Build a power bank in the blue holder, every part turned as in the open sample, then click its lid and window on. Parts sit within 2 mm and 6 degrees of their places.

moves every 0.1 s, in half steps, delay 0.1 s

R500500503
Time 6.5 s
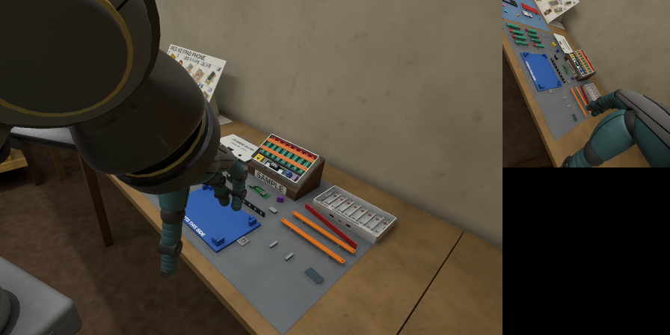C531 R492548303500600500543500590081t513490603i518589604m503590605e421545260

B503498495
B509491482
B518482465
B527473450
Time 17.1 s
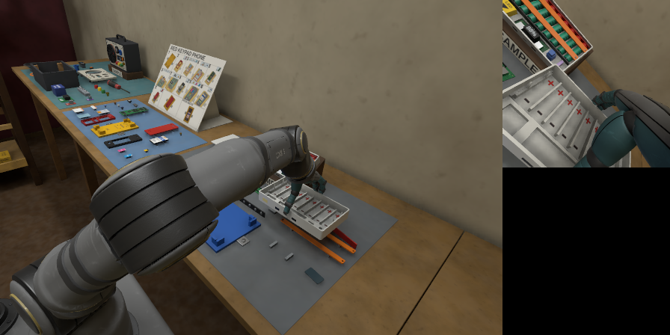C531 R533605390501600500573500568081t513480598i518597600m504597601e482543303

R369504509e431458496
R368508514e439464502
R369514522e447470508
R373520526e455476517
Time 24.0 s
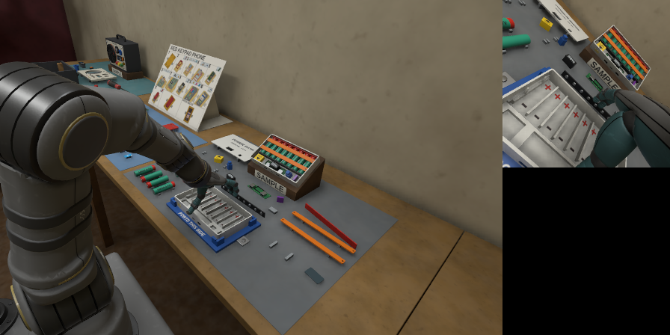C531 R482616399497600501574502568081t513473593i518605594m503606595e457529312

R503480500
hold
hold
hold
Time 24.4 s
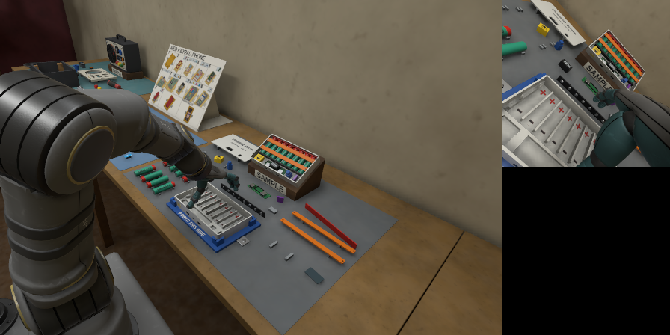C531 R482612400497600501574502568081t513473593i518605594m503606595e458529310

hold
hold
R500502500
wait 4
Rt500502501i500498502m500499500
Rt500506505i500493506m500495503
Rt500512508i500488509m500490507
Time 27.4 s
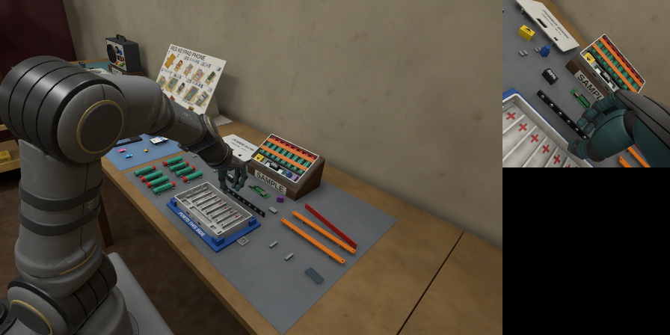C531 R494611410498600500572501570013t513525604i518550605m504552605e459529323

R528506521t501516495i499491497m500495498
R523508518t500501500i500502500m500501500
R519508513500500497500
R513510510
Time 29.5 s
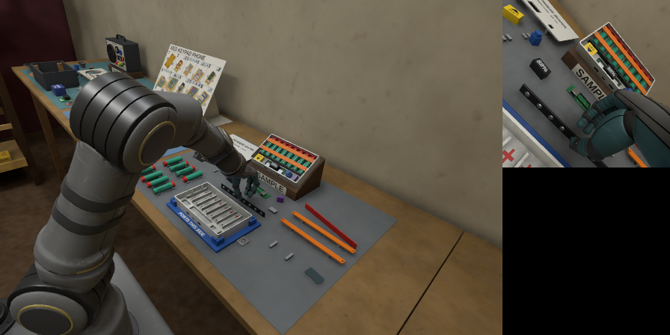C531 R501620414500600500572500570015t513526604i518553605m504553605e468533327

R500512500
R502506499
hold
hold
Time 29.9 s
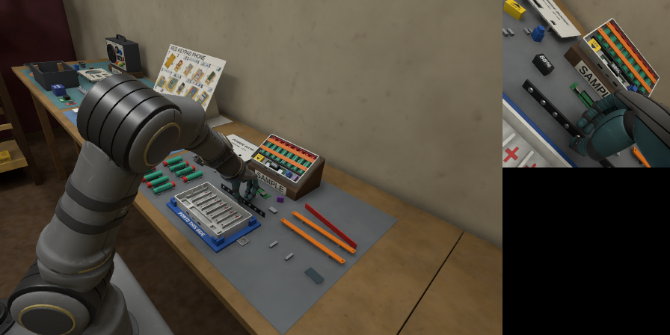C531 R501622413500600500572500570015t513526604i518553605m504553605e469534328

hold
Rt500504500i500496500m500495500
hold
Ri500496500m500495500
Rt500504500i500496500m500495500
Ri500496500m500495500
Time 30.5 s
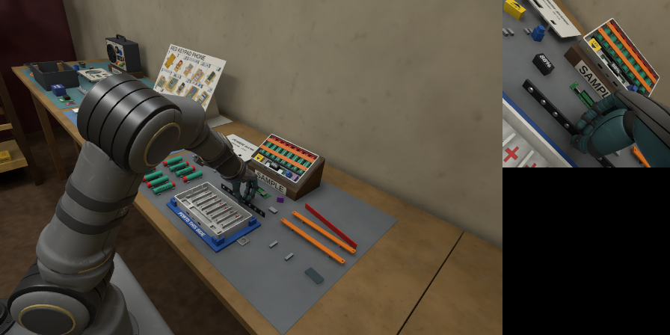C531 R501622413500600500572500570007t513529604i518549605m504549605e469534328

Rt500503500i500496500m500495500
Ri500495500m500498500
Rt500501500i500498500
Rt500505499i500498499m500498499
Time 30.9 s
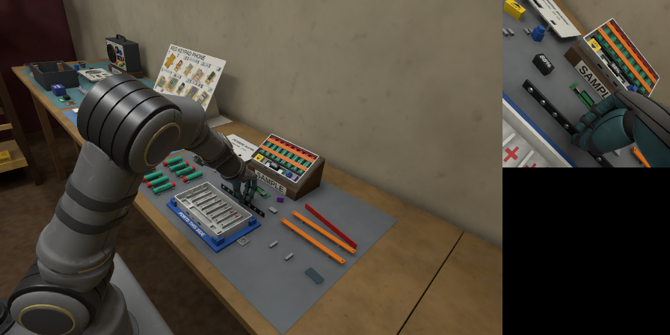C531 R501622414500600500572500570002t513531605i518545605m503545606e469534328

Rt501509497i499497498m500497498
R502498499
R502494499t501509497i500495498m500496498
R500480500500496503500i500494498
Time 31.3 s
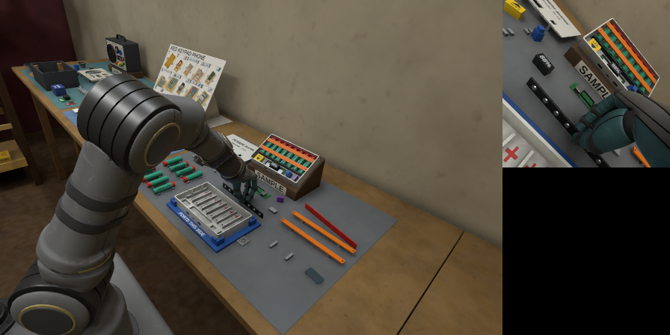C531 R501622413500600500572500570000t513533604i517545605m503544605e469534328

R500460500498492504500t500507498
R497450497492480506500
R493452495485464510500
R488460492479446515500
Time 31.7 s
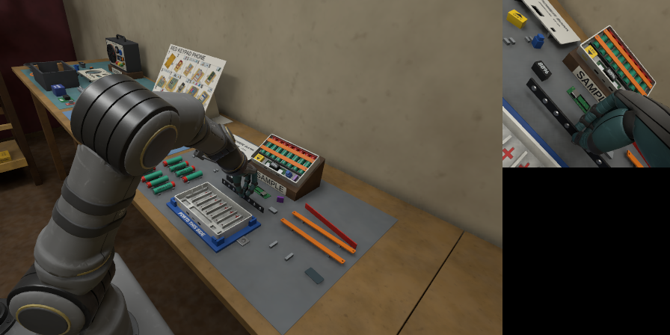C531 R501616413498600498568502573000t513532604i518545605m503544605e469533325

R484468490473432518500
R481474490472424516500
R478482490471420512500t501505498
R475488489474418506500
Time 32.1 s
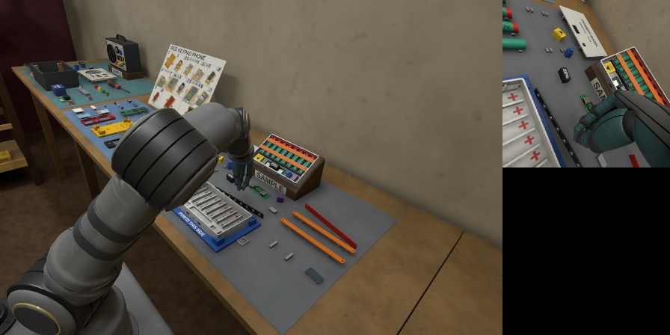C531 R498610411493598482536519591000t513535604i518543604m503541604e482541319

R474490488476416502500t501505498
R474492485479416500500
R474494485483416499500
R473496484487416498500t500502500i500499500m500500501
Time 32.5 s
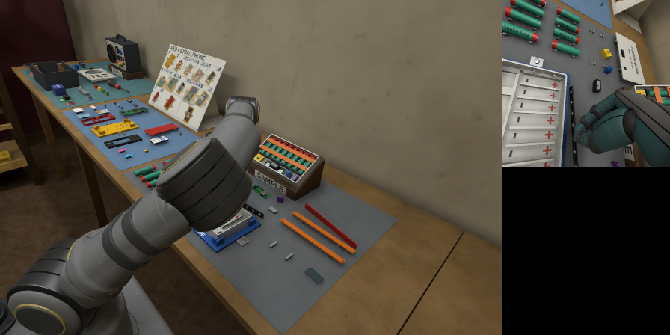C531 R494608409504594466488534593000t513535603i518543605m503541604e490549323

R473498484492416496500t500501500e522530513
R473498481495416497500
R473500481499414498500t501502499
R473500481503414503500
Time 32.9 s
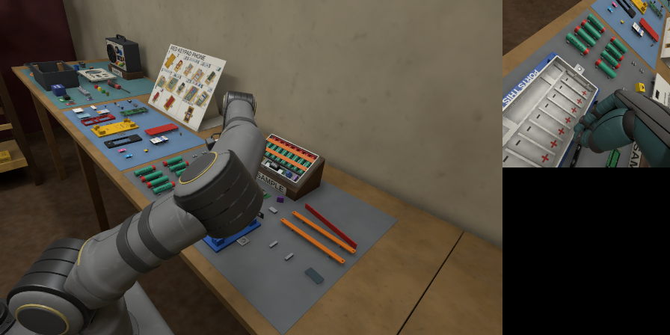C531 R490607406524592468445540573000t513535604i518543605m503542605e494554325

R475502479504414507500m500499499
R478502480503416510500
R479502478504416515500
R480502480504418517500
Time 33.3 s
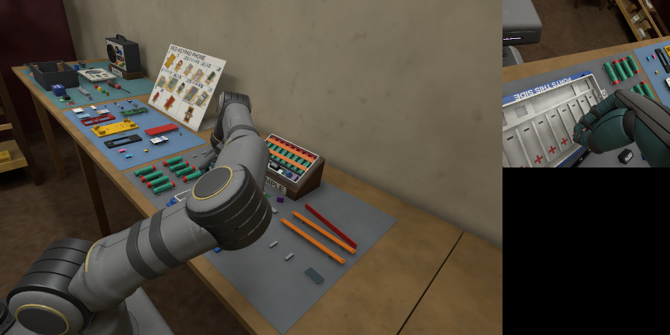C531 R485608403534593485414537536000t513534604i518543605m503541604e497559325

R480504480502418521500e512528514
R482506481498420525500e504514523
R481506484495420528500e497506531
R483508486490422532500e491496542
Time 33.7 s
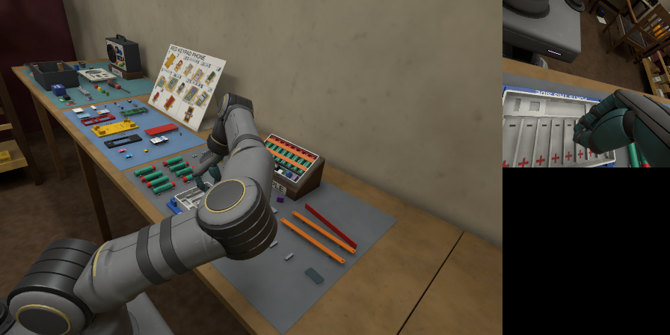C531 R482609400525597502404525489000t513534604i518543605m503541604e500564327

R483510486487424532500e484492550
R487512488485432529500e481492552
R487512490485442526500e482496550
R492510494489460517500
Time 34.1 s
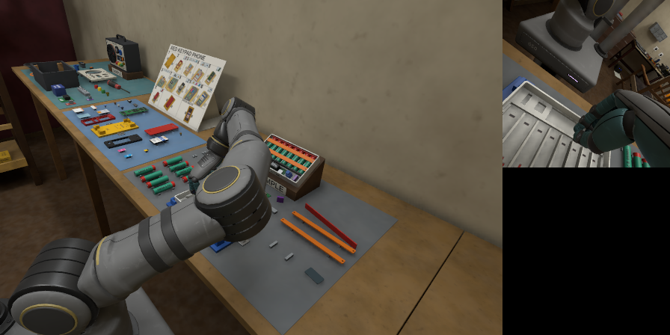C531 R478611397503600502419504442000t513534604i518543605m503541604e497564337

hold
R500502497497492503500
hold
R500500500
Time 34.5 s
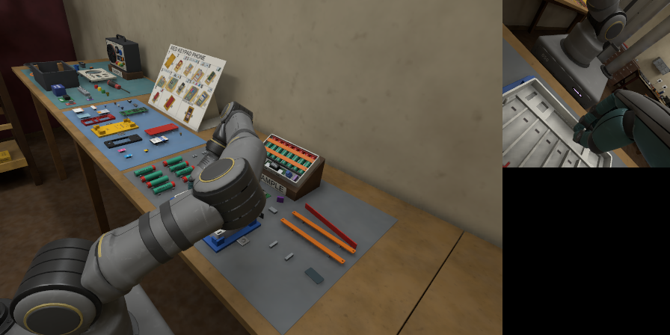C531 R476612396497600498427496431000t513534604i518543605m503541604e496564340

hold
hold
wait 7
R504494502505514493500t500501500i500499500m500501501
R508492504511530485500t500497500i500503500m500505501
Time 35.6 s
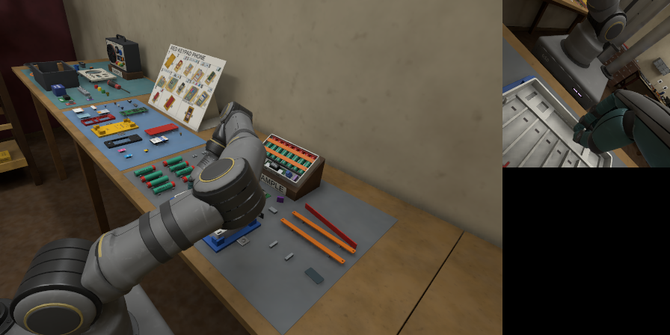C531 R476612396497600497428496431000t513534604i518543605m503541604e496564340

R512490505518548475500t500493501i500508500m500510501
R514492507520560470500t500492501i500509500m500511500
R515494511517570465500
R516496513514574464500
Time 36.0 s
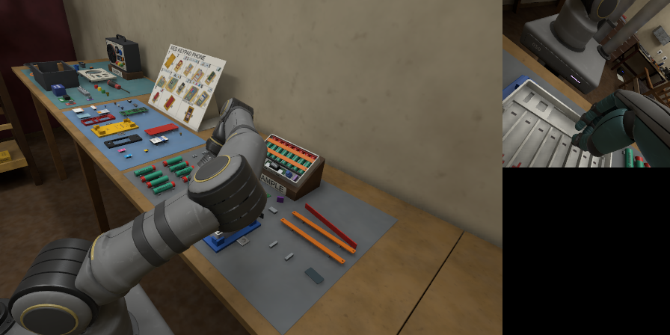C531 R479611398513599506411514456010t513528604i518551605m503551605e495557330

R517498514509578464500
R519498516506580466500
R521498519500580469500
R522500520498582473500
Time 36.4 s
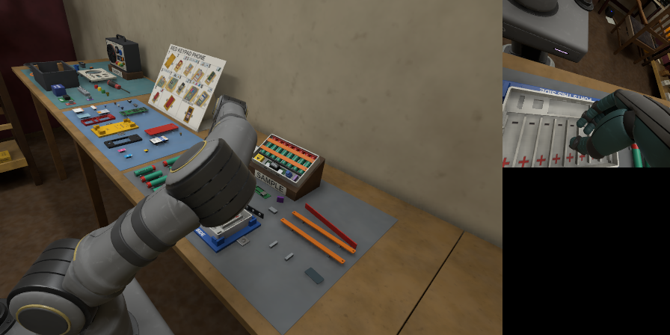C531 R482610400534594501406534496014t513526605i518553605m503553605e490550326

R524500522495582478500
R524500522495584481500
R525500521493584485500
R527500522494586490500
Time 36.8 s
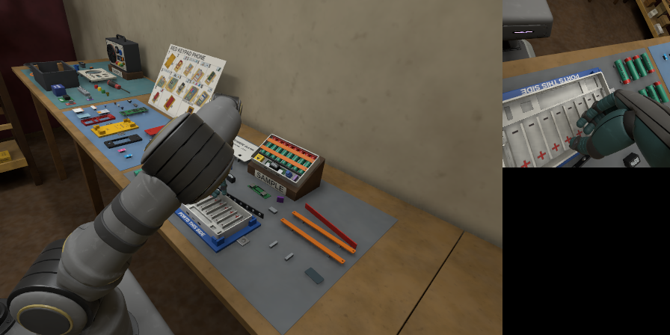C531 R486610403542588478421548539014t513526605i518553605m503553605e484543329

R530500520495586494500
R530500520497586497500e485496526
R531502518502586499500e489496517
R531502518506586500500e496500508
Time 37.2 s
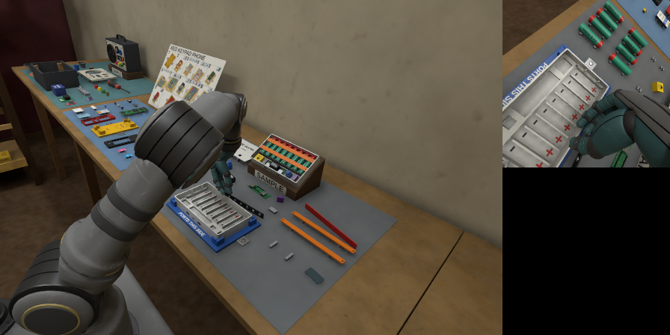C531 R491610406529585455454553571015t513526605i518553605m503553605e480542334

R531502515510586502500e505502496
R530502514514586501500
R530502511518584500500
R529504510523584496500e486482478
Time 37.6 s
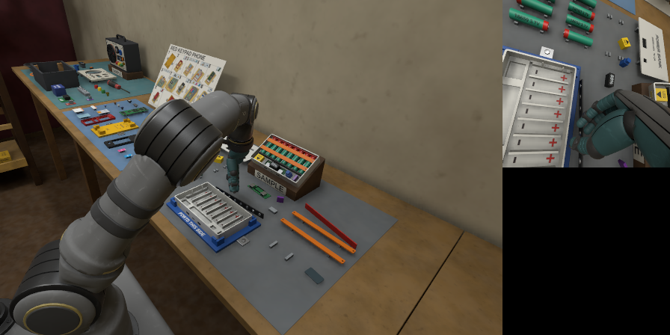C531 R495611409502587451496549587015t513526605i518553605m503553605e480542334

R529504510525582492500e478478477
R525506511525576489500e475476479
R521508509524566488500e473478486
R515510506519552489500
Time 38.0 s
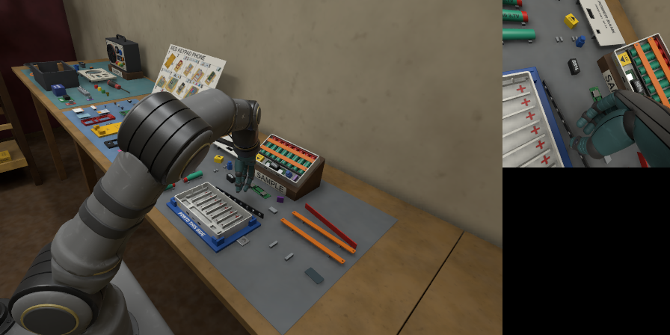C531 R500612412484594470546534582015t513526605i518553605m503553605e476538330

R510508502512532493500
hold
hold
hold
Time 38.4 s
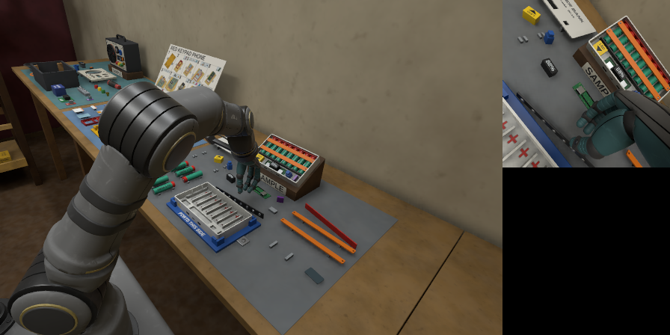C531 R501613413483596480562526574015t513526605i518553605m503553605e473536330

R497510497
R495522497e509504498
R493530495e513508497
R495532494e513508497
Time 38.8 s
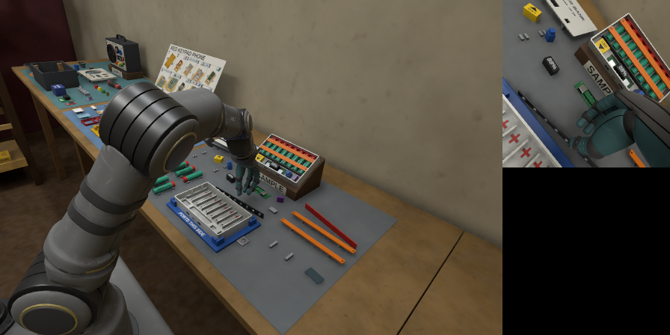C531 R501616412483596480562526574015t513526605i518553605m503553605e474537330

R495528494e509506498
R496524495
R497518497
R500512497
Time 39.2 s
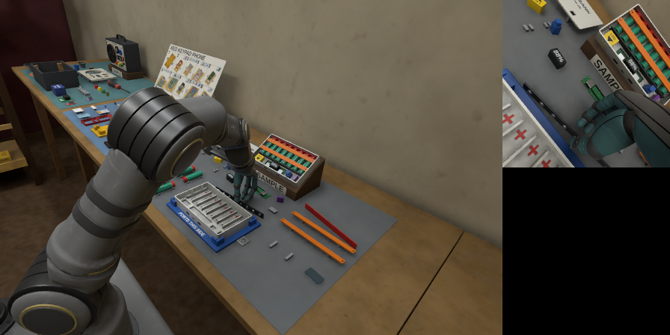C531 R500621412483596480562526574015t513526605i518553605m503553605e476537330

R500508497
hold
R500500500
hold
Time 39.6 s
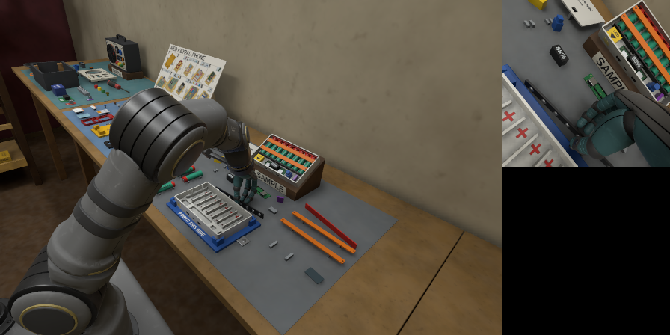C531 R500622411483596480562526574015t513526605i518553605m503553605e476538330

hold
R500500500t500507500i500495500m500495500
hold
R502502499i500495500m500495500
Rt500506500i500495500m500495500
Rt500505500i500495500m500495500
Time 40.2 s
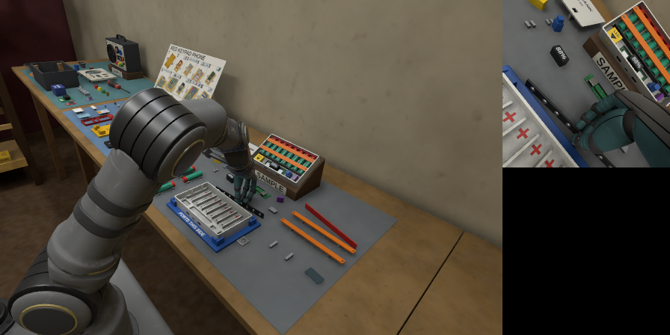C531 R500622411483596480562526574004t513532605i518548605m503549605e476538330

Rt500501499i500498500m500497500
Rt500506497i499497498m500499499
Rt501510496i499495498
Ri499495498m501499499
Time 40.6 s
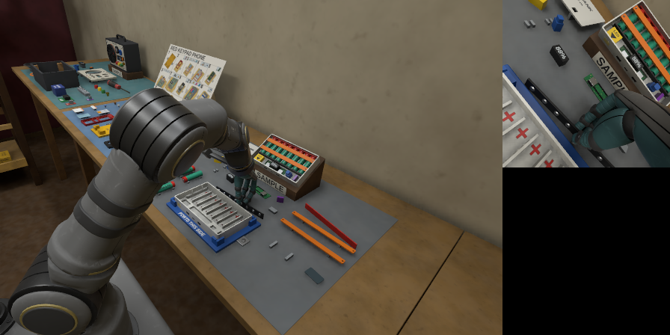C531 R500622411483596480562526574001t513532605i518546606m503546606e476538330

Rm501498498
Rm500497498
R500498500
R500494500m500497499
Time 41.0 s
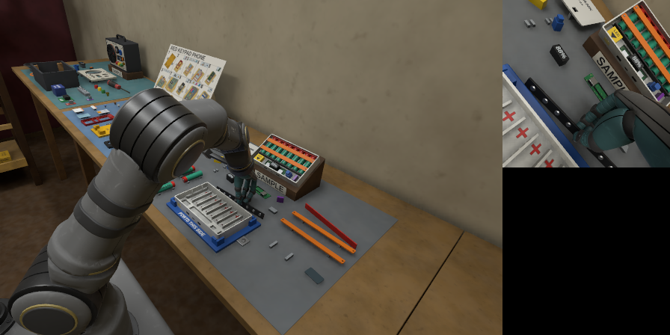C531 R500622411483596480562526574000t513534604i517547606m504547605e476538330

R500488500
R502480499
R502476499
R502472499
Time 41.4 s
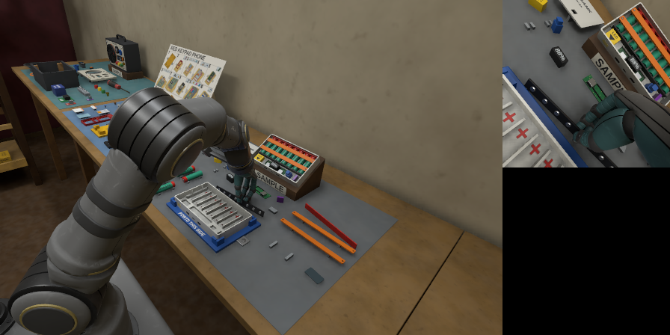C531 R500621411483597480562526574000t513534604i517547606m503547605e475537330

R500472500
R500478500
hold
hold
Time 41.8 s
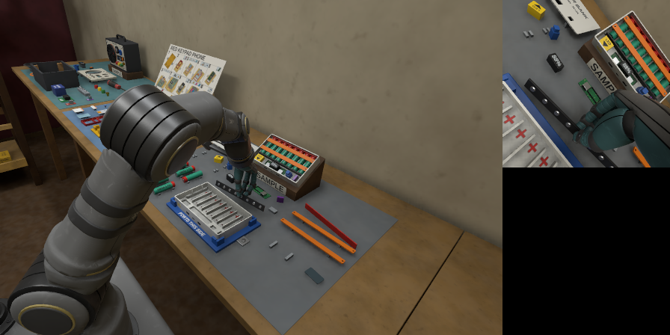C531 R499616411483596480562526574000t513534604i517547606m504547605e474536328

hold
R499482498497490503500
R495466497492476506500
R489460496485456510500
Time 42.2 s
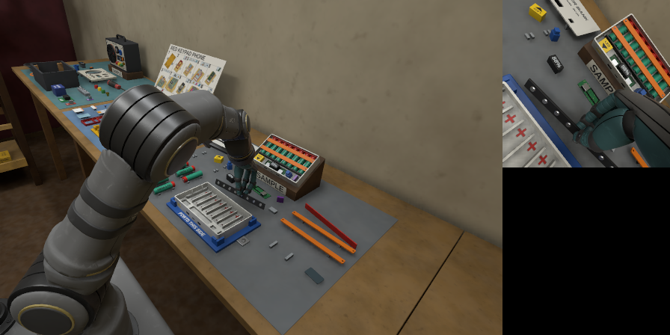C531 R499613411483596477558528576000t513534604i517547606m504547605e475537328

R485466494479440512500
R479474494476426512500
R477480491475418511500
R474486488477416507500
